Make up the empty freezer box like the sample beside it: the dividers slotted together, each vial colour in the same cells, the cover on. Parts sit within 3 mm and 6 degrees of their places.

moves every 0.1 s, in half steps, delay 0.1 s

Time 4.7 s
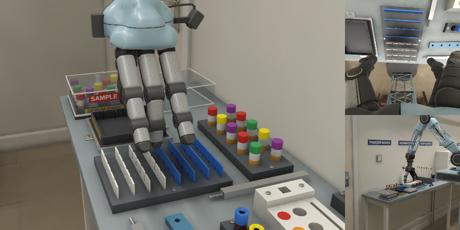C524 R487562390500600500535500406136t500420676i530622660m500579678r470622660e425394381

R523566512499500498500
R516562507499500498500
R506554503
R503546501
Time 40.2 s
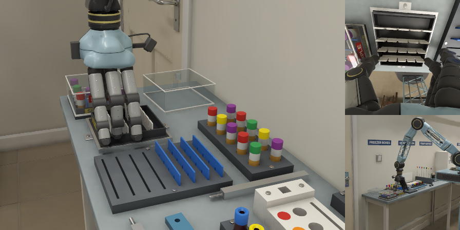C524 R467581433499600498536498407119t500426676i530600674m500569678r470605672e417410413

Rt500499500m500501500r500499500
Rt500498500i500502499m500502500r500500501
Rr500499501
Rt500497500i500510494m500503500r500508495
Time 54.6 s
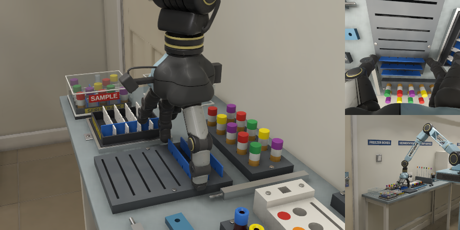C524 R503583397499600502464498593131t500422676i530624657m500576679r470624657e461419345

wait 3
R500500500500502500500t500503500m500498500
Rt500506500m500494500
Rt500504500m500491500
Rt500503500m500496500
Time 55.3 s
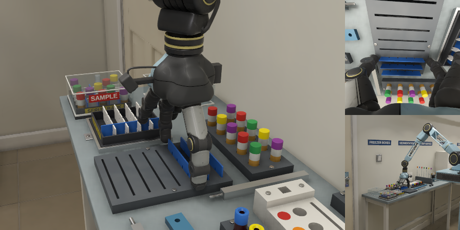C524 R503583397500600502465498594124t500425676i530624657m500572679r470624657e461418345

R502500499m500496500
Rt500499500i500499501m500498500r500500501
R500500500t500503501i500493506m500493501r500497503
R500498500r500493506
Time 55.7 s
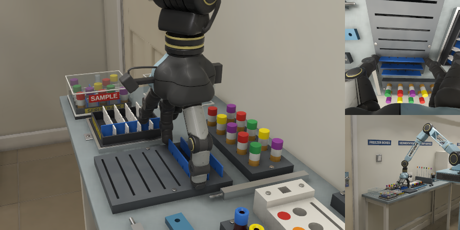C524 R503583397500600502465498594120t500426676i530624657m500569678r470625657e461419345

R500490500t500506501i500492506m500491501r500493506
R500478500i500492506r500492506
R500462500t500505500i500492506r500492506
R498452501i500492505r500492506
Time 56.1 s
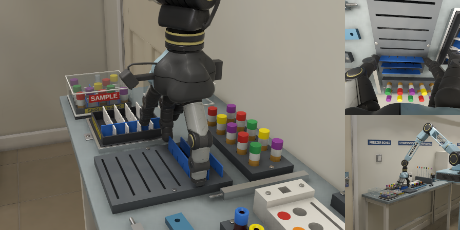C524 R503580397500600502465498594118t500427677i530615664m500568679r470618663e460417344

R496458505498498501500i500492505r500492505
R493470511498492501500i500492505r500492505
R485484522500480500500i500492504r500493504
R477492532500468500500i500494503r500493504
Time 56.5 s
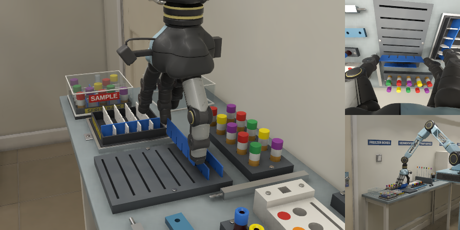C524 R502571399500600501461499592118t500427676i530605671m500568679r470606670e456411343

R469498543500456500500
R467502547500444500500e511512503
R467502547501438502500
R468502541501438502500
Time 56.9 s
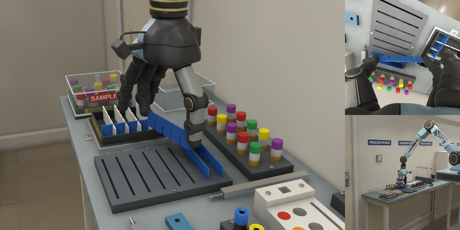C524 R496571407499600501435499576118t500427676i530600673m500568679r470601673e457412344

R469502543500438500500
R469500543500438500500
R470500540501438502500
R470502540503438501500
